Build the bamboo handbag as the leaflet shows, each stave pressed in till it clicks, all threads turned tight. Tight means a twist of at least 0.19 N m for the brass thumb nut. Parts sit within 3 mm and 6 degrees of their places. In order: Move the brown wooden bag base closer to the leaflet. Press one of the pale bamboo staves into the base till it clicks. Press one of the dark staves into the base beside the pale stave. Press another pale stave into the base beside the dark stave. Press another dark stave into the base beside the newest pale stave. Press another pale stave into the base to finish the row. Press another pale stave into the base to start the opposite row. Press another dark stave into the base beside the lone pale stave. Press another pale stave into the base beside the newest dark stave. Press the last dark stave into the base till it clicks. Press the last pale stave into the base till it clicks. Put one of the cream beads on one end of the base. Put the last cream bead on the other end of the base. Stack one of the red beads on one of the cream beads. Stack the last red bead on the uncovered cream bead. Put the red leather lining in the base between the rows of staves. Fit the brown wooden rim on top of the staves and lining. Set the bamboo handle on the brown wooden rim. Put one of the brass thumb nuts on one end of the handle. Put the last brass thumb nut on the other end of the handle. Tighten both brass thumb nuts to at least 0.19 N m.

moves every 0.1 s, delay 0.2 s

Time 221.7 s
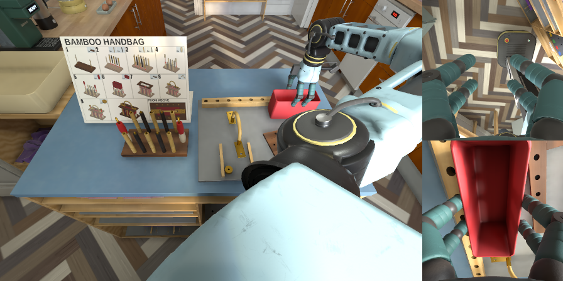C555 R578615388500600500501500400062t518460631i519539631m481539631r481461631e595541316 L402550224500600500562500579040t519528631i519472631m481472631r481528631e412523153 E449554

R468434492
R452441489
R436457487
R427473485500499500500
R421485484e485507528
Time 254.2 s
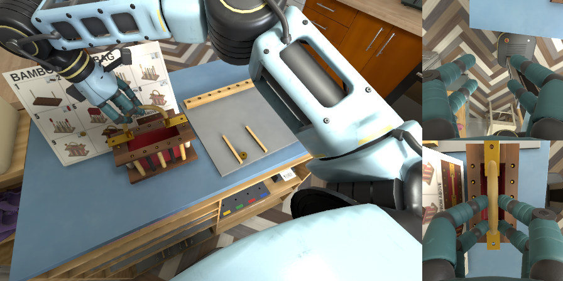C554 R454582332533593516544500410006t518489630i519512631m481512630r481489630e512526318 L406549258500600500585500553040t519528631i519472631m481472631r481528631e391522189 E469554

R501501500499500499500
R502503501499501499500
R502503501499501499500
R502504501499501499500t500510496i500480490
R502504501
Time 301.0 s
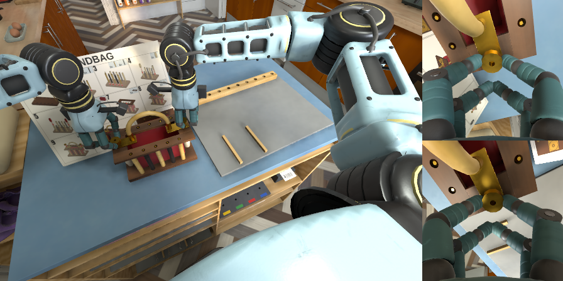C554 R485604345500600501499499600017t519484630i519517631m481504626r481494626e561541335 L432604325500600499509499400017t519516630i519482630m481496626r481506627e406534255 E469554

Ri500470485m500484491r500516491 Lt500485494i500525489m500513493r500487494
Rt500518493i500471486m500485492 Li500523490m500511494r500488494
Rt500517493r500515492 L501499498501501500500t500486495i500522491r500489495
Ri500472486m500486492r500514492 Lm500510495
Rt500516494i500473487m500487493r500513493 Lt500487495i500521491r500490495
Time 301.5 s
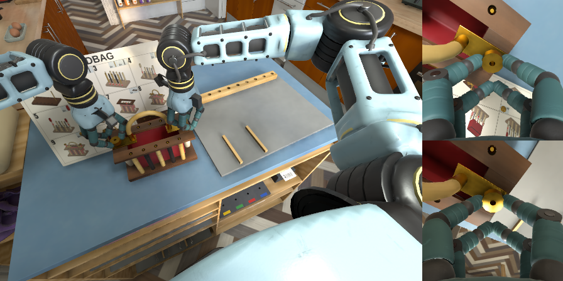C554 R484604342500600501557499582018t519483630i519517631m481505627r481494627e560540335 L433603328500600499443499418018t519517630i519482631m481496627r481507627e407536257 E469554

Ri500474488 Li500520492m500509496r500491496
Rt500512496i500480492m500491495r500510495 L501499499500499500500t500491497i500515495m500506497r500493497
R501499499499496501500t500504499i500493498m500497499r500503499 L500499498500495500500t500497499i500505499m500502499r500498499
R501499500499490501500t500499500i500501500m500501500r500499500 L500499497500488499500t500501500i500499500m500499500r500501500
R502499502499473501500t500497500i500503500m500503500r500497500e500499500 L499499494500470499500t500503500i500497500m500497500r500503500
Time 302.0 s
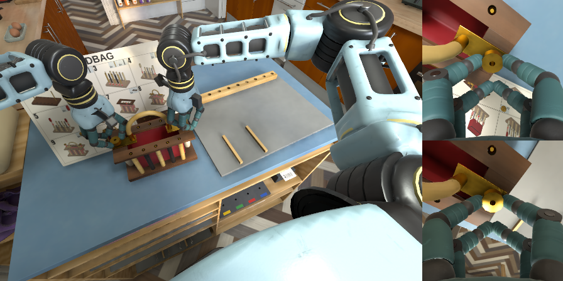C554 R484604342500600500557499582018t519483630i519518631m481505627r481494627e560540335 L433603328500600500443500418019t519517631i519482631m481495627r481507628e407536256 E469554

R503499505500457500500t500495500i500505500m500505500r500495500 L498500491500451499500t500504500i500495500m500495500r500505500
R502499507500446500500t500494500i500505500m500512502r500489502 L498500489500438500500t500506500i500494500m500488502r500510502e497491495
R501499508500443500500t500496500m500513503r500488503 L499499488500434500500t500504500i500497500m500487503r500511503e498490495
R499499508500442500500t500499501i500501500m500511503r500490503 L501499488500433500500t500501500m500489503r500510503e499489495
R498499508501441500500i500499500m500507502r500494502 L503499488500433500500i500501500m500493502e500490496
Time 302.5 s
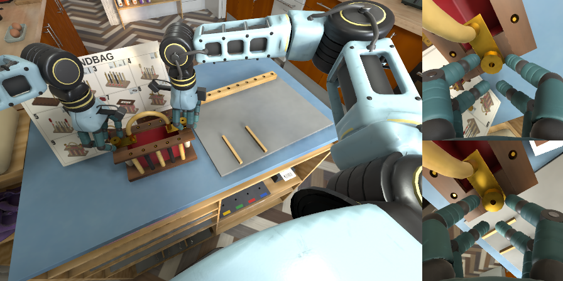C554 R485604344500600499507501600031t519476631i519524631m481514628r481486628e560540335 L432604325500600500500500400031t519523631i519476631m481487629r481514629e405535255 E469554

R496499507501441500500t500501500r500496501 L506499489500433499500m500496501r500504501e502489498
R495499507500441500500 L507499491500433499500e504489499
R494499505500442500500 L509499493500433499500e506489501
R493500504500445500500m500501500 L509499495500436500500m500499500e508490502
R495500502500461500500 L507499496500455500500
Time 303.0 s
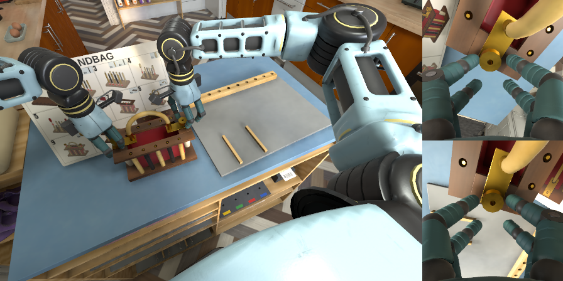C554 R483603348500600499427501568030t519477631i519523631m481522631r481478631e559542335 L434603322500600501585500447030t519523631i519477631m481478631r481523631e405529252 E469554

R497500500500480500500 L504500497500477500500
hold
hold
hold
R501500499501504501500t500504500i500495500m500496500r500505500 L499499500500505500500t500496500i500505500m500505500r500495500
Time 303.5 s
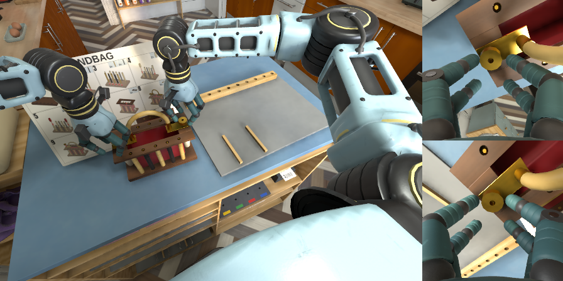C554 R481603349501600499405501531030t519477631i519523631m481523631r481477631e556542336 L436603321500600500600500495030t519523631i519477631m481477631r481523631e407526253 E469554

R502500499501508501500 L498499501499509500500
R502500499501508501500t500504500i500495500m500496500 L498499501499509500500t500496500i500505500m500505500r500495500
R502499498501508500500t500499500i500495500m500496500r500504500 L498500500500509500500t500496500i500499500m500504500r500496500
R504499497500521500500t500505499i500491497m500492498r500508498 L497500500500524500500t500498500i500506499m500504499r500495499
R506499495500539500500t500517493i500474488m500476489r500524489 L494500502500544500500t500489496i500521492m500518493r500481492e496508500
R507500493500552500500t500527486i500460474m500464477r500536476 L492500504500560500500t500481491i500533484m500528485r500472484e496511502
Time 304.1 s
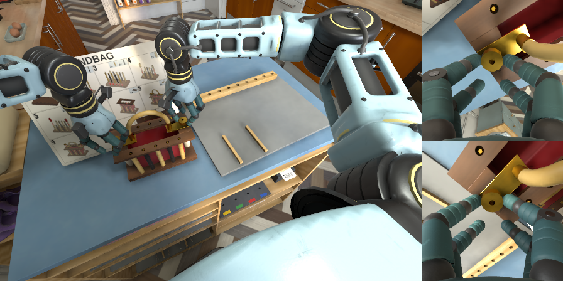C554 R482603349500600500408499539023t519480631i519519632m481519631r481482631e557542336 L436603321500600500599500485023t519519631i519479632m481482631r481517631e407527253 E469554

R507499491500557500500t500527485i500459472m500469478r500531477 L492499505500566500500t500478489i500535480m500528483r500472482e497512503
R505499491500559500500t500526487i500460474m500475483r500525482 L494499506501567500500t500476489i500536480m500523486r500478486e498513504
R504499490500559500500t500524489i500462476m500476485r500523485 L495499508501568500500t500477489i500535480m500522486r500479487e500513505
R502498490500559500500i500462477m500477485 L497499509501568500500t499479490i500534481m500520487r500480488e503511507
R500499489500559500500t500523489i500463478m500478486r500522486 L499499509500568500500t499480491i500532483m500519489r500481489
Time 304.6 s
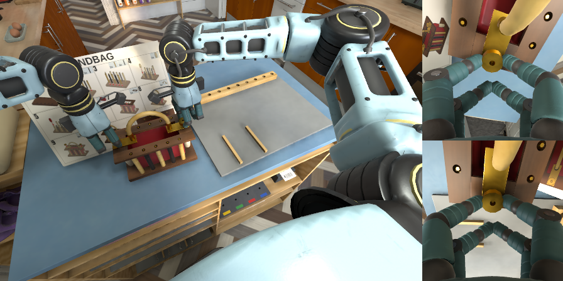C554 R484604347500600501457499590017t518483629i519517631m481505626r481496626e560542335 L433604323500600499556499417018t519517630i519483631m481494627r481505626e405532253 E469554

R499499489500559500500t500522490i500464479m500479487r500521486e496496500 L502499509500567500500t500481492i500531484m500518490r500482490
R497499490500556500500i500466480m500480488r500520487e495495500 L503499508500563500500t500481492i500530484m500517490r500483490
R498498493500539500500t500521491i500466481m500481489r500519488e496496500 L503499505501544500500i500529486m500517491r500484491
Rt500520491i500467482m500482489r500519489e497498500 L502499502501523500500t500482493m500516491r500485491
R500499497500506501500i500468482r500518489 Lt500483493i500528487m500515492r500485492
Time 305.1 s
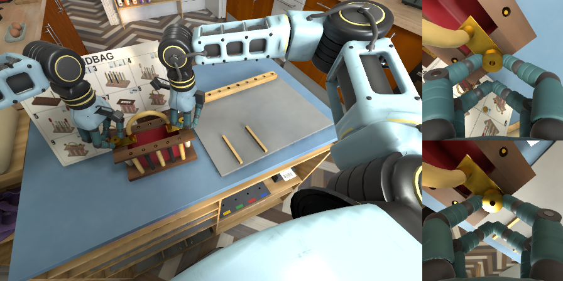C554 R484604343501600501543499590017t518483630i519517631m481505626r481495626e560540335 L432604328500600499460500409018t519517630i519482631m481494627r481505627e407536256 E469554

R500499498t500520492i500468483m500483490r500518490 Li500527487r500486492
Rt501519492i500469483r500517490 Lm500514492
R500499499500499500500t500515495i500476489m500487493r500513493 L500499499500499500500t500487496i500520492m500511495r500490495
R501499499499496500500t500505498i500491497m500496498r500505498 L500499498500495500500t500496499i500507498m500504499r500496499
R501499499499492500500t500499500i500501500m500501500r500499500 L499499497500488500500t500501500i500499500m500499500r500501500
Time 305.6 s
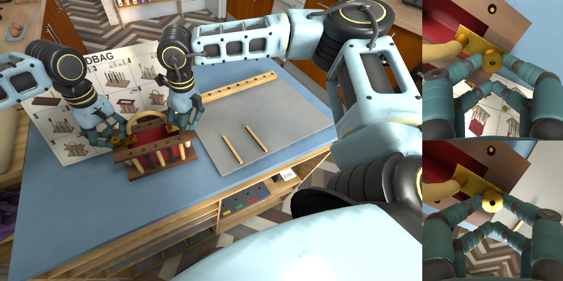C554 R484604342500600501558499581018t518483630i519517631m481506626r481495627e560539335 L432604328500600500442500419018t519517630i519483631m481494627r481505627e407537256 E469554

R501499499t500497500i500503500m500503500r500497500 L498499494500469500500t500503500i500497500m500497500r500503500
R501499500500492500500t500496500i500504500m500504500r500496500 L498499491500451500500t500504500i500495500m500495500r500505500e498492496
R502499502500478500500 L498499489500438500500t500505500i500495500m500489502r500512502
R502499505500461500500m500505501r500494501 L500499488500434500500t499503500i500497500m500488503r500513503
R502499507500448501500m500509502r500490502 L502499488500433500500t499501500m500490502r500511502e498491495
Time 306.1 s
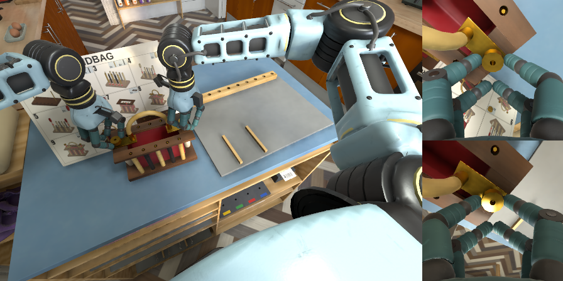C554 R484604342500600500551500586025t518480630i519520631m481509627r481492627e560540335 L432604327500600500470500405026t519521631i519479631m481491628r481508628e406536256 E469554

R501499508500443501500t500500501i500501500m500510503r500489503 L504499488500432500500m500494501r500507501e500490496
R500499508500441500500t500499501m500509503r500491503 L506499489500432499500i500501500m500496501r500504501e502489498
R498499508501441500500i500501500m500506502r500494502 L507499491500432499500e503489498
R496499507501441500500 L509499493500433499500e506488500
R494499507500441500500 L509499494500437500500
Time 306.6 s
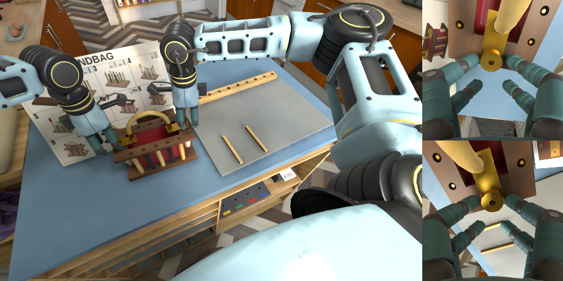C554 R485603346500600499482501598029t518477631i519523631m481519630r481481630e560541335 L433603323500600500565500424031t518524631i519476631m481478631r481522630e405531253 E469554

R493499505500440500500r500498500 L507500496499456500500
R493499504500444500500m500501500e491500501 L504499497500477500500
R495500502500461500500
R497499500501480500500
hold
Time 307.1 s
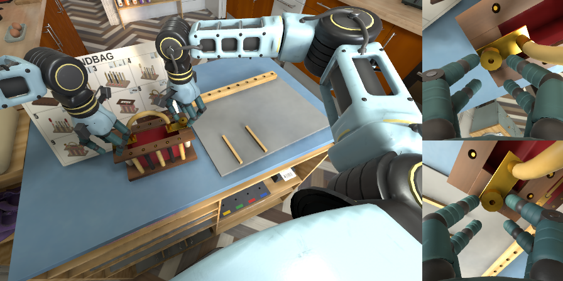C554 R482603349500600499412501547030t518477631i519523631m481523631r481477631e557543336 L436603321500600500600500494030t518524631i519477631m481477631r481523631e407527253 E469554

hold
L500500499
hold
R500500499
L499500499
hold
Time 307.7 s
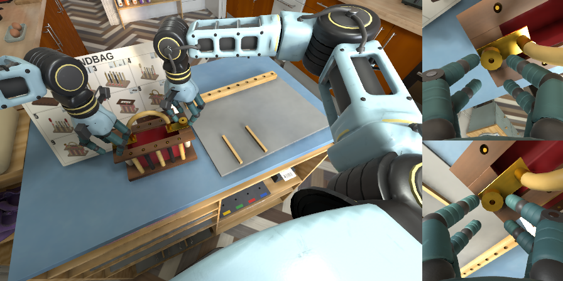C554 R482603349500600500405500531030t518477631i519523631m481523631r481476631e557542336 L436603321500600500600500495030t518524631i519477631m481477631r481523631e407527253 E469554

hold
R501500498499504500500t500505500i500495500m500496500r500504500 L499500499500505500500t500496500i500506500m500505500r500496500
R502500498499508501500 L498500500500509500500
R502500498500508501500t500505500i500495500m500496500r500504500 L498500500500508500500t500496500i500506500m500505500r500496500
R502500498500508500500t501500500i500499500m500496500r500504500 L499500500500508500500t500496500i500501500m500504500r500496500
R503500497500521500500m500496500r500504500 L497499500500524500500t501500500i500502499m500501500r500499500
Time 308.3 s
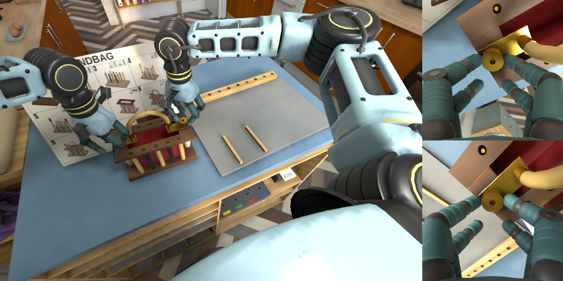C554 R482604349500600499407500536024t518480631i519520631m481520631r481479631e557542336 L435604321500600500599500488023t518520631i519481632m481481631r481520631e407527253 E469554

R505500495500539500500t500507497i500489496m500492497r500508497 L494499502500545500500t500489496i500520492m500517493r500484494e497508501
R506499493500552500500t500519492i500472487m500476489r500524489 L492500504500560500500t500479490i500536480m500532482r500469483e496511501
R507499492500557500500t500528485i500460475m500465477r500535477 L492500505500566500500t500472485i500543471m500537474r500463475e498512503
R506498490500559500500t500529485i500459473m500470479r500530479 L494499507500567500500t500474487i500539474m500525482r500475483e499513504
R504498490500559500500t500527487i500461475m500476484r500524484 L495499508500567500500t500475488i500539475m500524484r500476484e501512505
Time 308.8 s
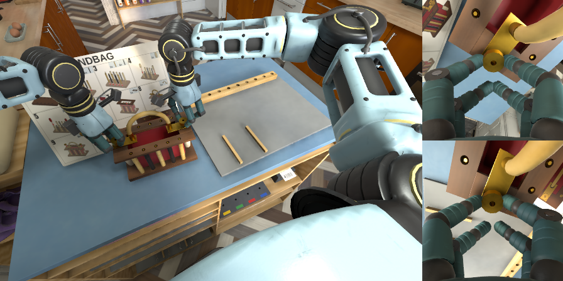C554 R483604348500600500428500569019t519482630i519517631m481509628r481490628e559542335 L434604322500600499585500447018t519518630i519483631m481495626r481506627e406530253 E469554

R502498489500559500500t500525488i500462477m500478486r500522486 L497499509501567500500t500476489i500537477m500522486r500477486e503512508
R500498489500559500500t500524489i500464478m500479487r500521487 L499499509501567500500t500477489i500537478r500478486e504510507
R498498489500559500500t500523489i500465480m500481488r500519488 L501499509501567500500t500477490i500536479m500521487r500479487
R497498490500556500500t500522490i500467481m500482489r500518489 L503499508500564500500t500478490i500535480m500520487r500480488
R498498493500539500500t500521491i500468483m500484490r500517490 L503499505500545500500t500479491i500534481m500519488
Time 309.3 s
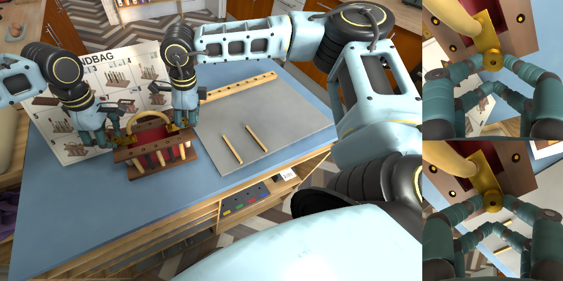C554 R485604344500600500517500598017t519484630i519517631m481505626r481495626e561541335 L432604327500600500489500401017t519517630i519484631m481496626r481506626e406534255 E469554

R499498496500520500500t500520491i500469484m500485491r500516491 L502499501500523500500i500533481r500481489
Rt500520492m500485492r500515492 Lt500480491i500533482m500518489r500482489
Rt500519492i500470485m500486492r500514492 Lt499480492r500482490
R501498498500500501500i500471485 Li501532483m500517490
Rt500518492i500472486m500487493r500513493 Lt500481492i501532483r500483490
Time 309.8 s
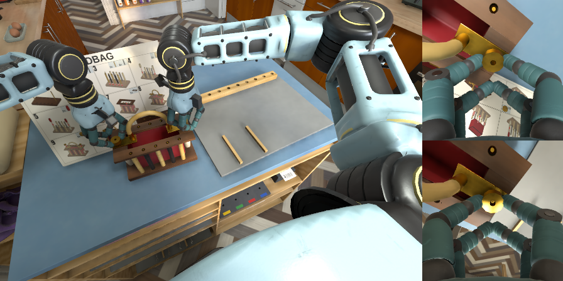C554 R484604342500600500557500582017t519483630i519517631m481505626r481494626e560540335 L432604329500600500442500418018t519517630i519483631m481496626r481506627e407538257 E469554

Rt500518493i500473487m500488494r500512494
Rt500513495i500479491m500491495r500509495 Lt500486495i501524489m500513493r500487493
R501498499500496500500t500505499i500493498m500497499r500503499 L499499497500496500500t500495498i500509497m500504498r500496498
R501498500500490500500t500499500i500501500m500501500r500499500 L499499497500491500500t500501500i500499500m500499500r500501500
R502499503500473500500t500497500i500503500m500503500r500497500e499499500 L499499497500491500500t500503500i500497500m500497500r500503500
R502499505501457500500t500496500i500505500m500505500r500495500 L499499497500491500500t500505500i500496500m500496500r500504500
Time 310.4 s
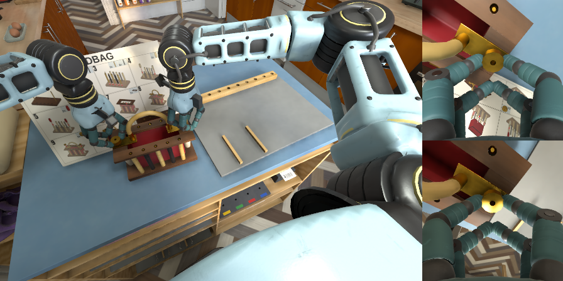C554 R484604342500600500556500583019t519483631i519518631m481506627r481494627e560540335 L432604329500600500443500418019t518518630i519483631m481495627r481507627e407537257 E469554

R502499507501446500500 L499499495500476500500e500495498
R501499508500442500500 L498499492500456500500t500501500e499492497
R500499508500442500500i500501500m500507502r500493502 L498499489500441500500i500498499m500490502r500508502e497491495
R498499508500441500500t500499500m500509503r500491503 L500499488500435500500t500500501i500499500m500489503r500510503e497491494
R496500507501441500500m500510503r500491503 L501499488500433500500i500499500m500489503r500510503e498491495
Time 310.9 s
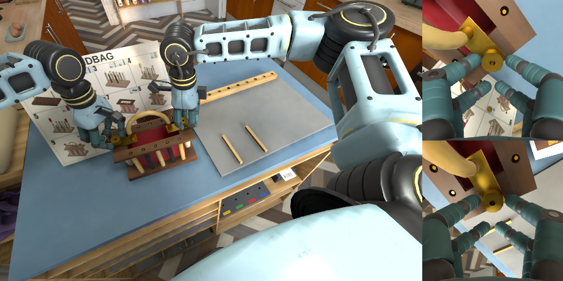C554 R485604344500600500508500600028t519478631i519523631m481510627r481489627e561541335 L432604328500600500463500407028t518523630i519478631m481491627r481511627e406536256 E469554

R495500506500441500500r500493502 L503499489500433500500m500493502e500490496
R493499505500441500500m500505502 L506499490500433500500r500504501e501490497
R493499504500445500500m500503501r500497501 L508499491500433500500m500497501e504489499
R495499502501461500500 L510499492500433500500e505490500
L509499494500436500500e507490501
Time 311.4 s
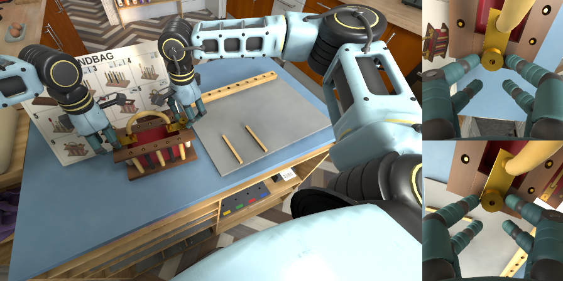C554 R483603348500600499421500562030t519477631i519523631m481521630r481478630e559542336 L432604323500600500565500424029t518523631i519477631m481479630r481522630e406531253 E469554

L507499496500455500500
R500499499500499500500 L503499498500477500500
hold
hold
hold
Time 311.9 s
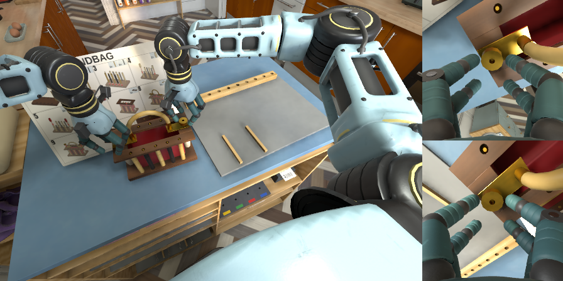C554 R482603349500600500405500531030t519477631i519523631m481523631r481477631e557542336 L436603322500600500600500494029t518523631i519477631m481477631r481523631e407527253 E469554

R501500498500504500500t500505500i500495500m500496500r500504500 L500500499501505500500t500495500i500505500m500505500r500496500
R502501497500508500500 L500501499501509499500
R502501497500508500500t500505500i500495500m500496500r500504500 L499501499501509499500t500495500i500505500m500505500r500496500
R501500497500508500500t500499500i500496500m500496500r500504500 L499500499500509500500t500499500i500501500m500504500r500496501
R502500497500521500500t500505498i500491497m500493498r500507498 L496500501500524500500t500495498i500509497m500507498r500494498
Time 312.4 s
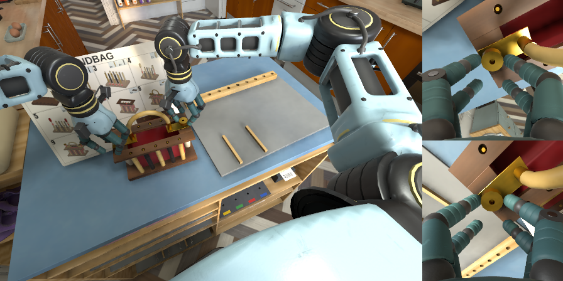C554 R482603349500600500406500535024t519480631i519520631m481520631r481479631e557542336 L436603322500600500599500490024t518519631i519479631m481480631r481520631e407527253 E469554

R505500495500539500500t500517493i500474488m500476489r500524489 L493500502500544500500t500483493i500526488m500523489r500477490e497509502
R507500493500552500500t500528486i500461476m500464478r500536478 L491499504500560500500t500474487i500539477m500535478r500466479e496512502
R507499491500557500500t500529484i500459473m500467477r500533477 L492499505500565500500t500474486i500538477r500471481e498511503
R505499491500559500500t500528485i500460474m500475482r500525482 L493499507500567500500t500475488i500535480m500521487r500479487e500512505
R503499490500559500500t500525488i500462477m500477485r500523485 L495499508501567500500t500477490i500533482m500519489r500481489e502512507
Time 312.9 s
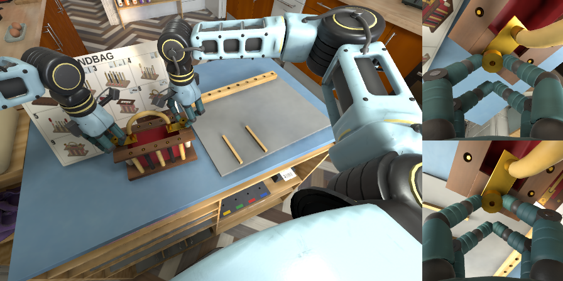C554 R483604348500600500428500569018t519483630i519517630m481505626r481495626e559542335 L434604323501600500584499446018t519517630i519483630m481495626r481506626e406530253 E469554

R502498489500559500500t500524489i500463478m500478486r500522486 L497499509501568500500t500478490m500518489r500482489e503512507
R500499489500559500500t500523489i500464479m500479487r500521487 L499499509501567500500t500479491i500531484m500517490r500483490e505512509
R499499489500559500500t500522490i500465480m500480488r500520488 L502499509500567500500t500480491i500530485m500516491r500484491e507510509
R497499490500556500500i500467481m500481488r500519488 L504498508500563500500t500481492i500529486m500514492r500485492
R498499493499539500500t500521491i500467482m500482489r500518489 L503499505500545500500t500482493i500528487r500486493
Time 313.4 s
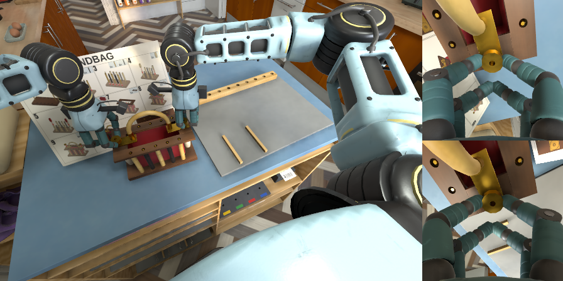C554 R485604344500600500509500600017t519483630i519517631m481505626r481495626e561541335 L432604327500600500498500400017t519516630i519483631m481496626r481506626e406535255 E469554

R499499495499520500500t500520491i500468483m500483490r500517490 L502499502501523500500i500527487m500513493r500487493
Rt500520492i500469484m500484491r500516491 Lt500482493i500526488m500512493
Rt500519492i500470484 Lt500483493i500525489m500511494r500489494
L501499498500500500500t500484494i500524490m500510495
R500499499500499500500t500514495i500477490m500489494r500511494 L501499498500499500500t500488496i500518493m500508496r500492496
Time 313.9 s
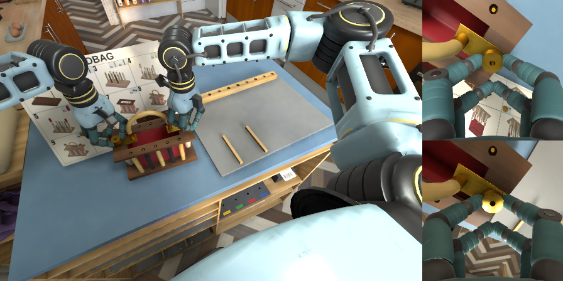C554 R484604342500600500558500581017t519483630i519517631m481505626r481495626e560540335 L432604329500600500442500418018t519517630i519483631m481495626r481506627e408537257 E469554

R500499499500496500500t500505498i500492497m500496498r500504498 L500499498500495500500t500496499i500506498m500503499r500497499
R501499500501492501500t500499500i500501500m500501500r500499500 L499499497500488500500t500501500i500499500m500499500r500501500
R501499500501493501500t500497500i500503500m500503500r500497500 L498499494500469500500t500503500i500497500m500497500r500503500
R501499500500492500500t500495500i500504500m500505500r500496500 L498499491500451500500t500504500i500495500m500495500r500505500e497493495
R502499502500478500500e499498500 L498499489500438500500t500505500i500495500m500489502r500510502e497490494
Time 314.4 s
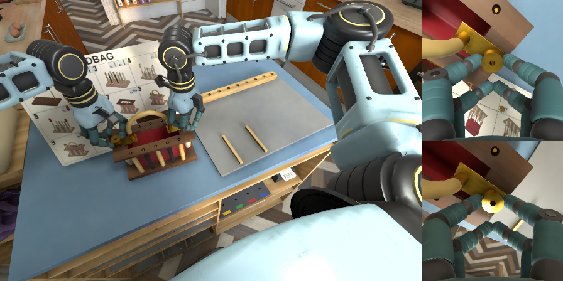C554 R484604342500600500553500585021t519482630i519519631m481507627r481493627e560541335 L432604329500600500450500414022t519519631i519481631m481494627r481508627e407537257 E469554

R502499504500461500500t500498500i500502500m500506501r500494501 L499499488500434500500i500496500m500488503r500511503e497489494
R502499507500448500500m500509503r500491503 L502499488500433500500t500501500i500499500m500489503r500510503e497491494
R501499508500443500500m500510503r500490503 L504499488500433500500m500492502r500507502e499491496
R500499508500441500500t500499501i500501500m500508503r500492503 L506499490500432500500i500501500e501490497
R498499508500441500500m500506502r500494502 L507499491500432500500m500497501e503489498
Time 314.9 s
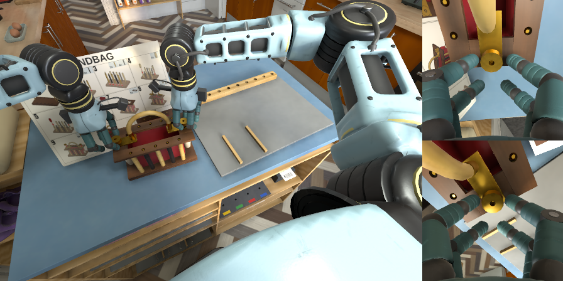C554 R485604344500600500508500600029t519478630i519523631m481515629r481485628e561540335 L432604325500600500539500408032t519524631i519476631m481481630r481520630e406533255 E469554

R496499508501441500500 L509499493500433500500e505489499
R495500507501441500500 L509499494500437500500e507490501
R494499505500441500500 L507499496500456500500
R493499504500444500500m500501500r500499500 L504499497500477500500
R494499502500461500500
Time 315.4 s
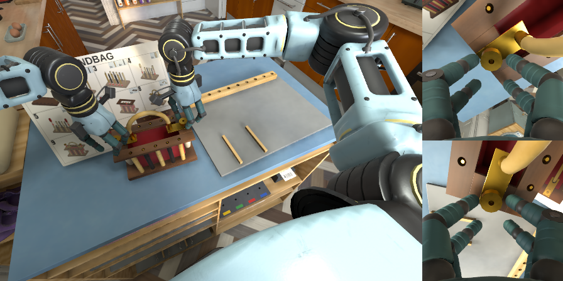C554 R483604348500600500427500568030t519477631i519523631m481522631r481478631e559542335 L435604322500600500599500483030t519523631i519477631m481477631r481522631e407528253 E469554

R497500500500480500500 Lr500501500
hold
hold
hold
R500499499
